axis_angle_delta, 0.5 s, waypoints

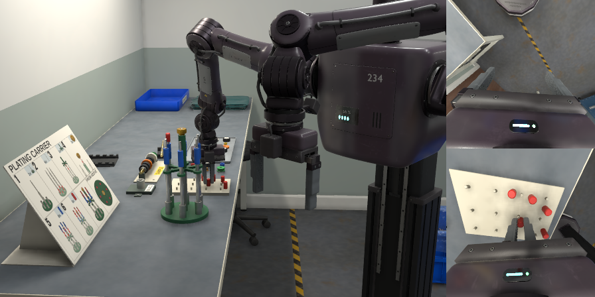R 23 -652 35, 0 0 -100, -83 56 0, 13. L 506 77 315, 0 0 -100, 0 100 0, 110. Base. Camera 1198 642 659, -67 -69 -28, -72 70 -1

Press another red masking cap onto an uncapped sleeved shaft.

right position: 7.6 3.6 17.1; rotation: 0.00 0.02 1.00 10.1; gripper: 0.0
left position: 0.0 0.0 0.0; rotation: -0.73 -0.68 0.00 0.1
